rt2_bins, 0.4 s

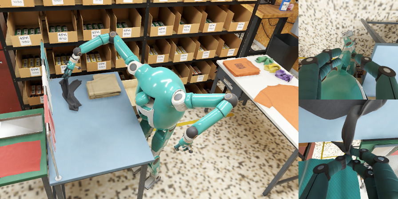R 437 -627 1029, 53 -10 -84, 31 95 9, 0, tips 0 -1 144, 12 11 145, -12 -2 146. L 162 415 961, -11 -23 -97, 91 -41 0, 27, tips 0 23 146, 12 -21 147, -12 -21 147. Base. Camera 1125 980 2279, -55 -52 -65, -74 66 10

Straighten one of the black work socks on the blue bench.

0 124 112 128 129 127 119 255 128 128 128 128 128 128 128 128 128 128 128 128 128 128 128 201 128 128 128 128 128 128 128 128 128 128 128 128
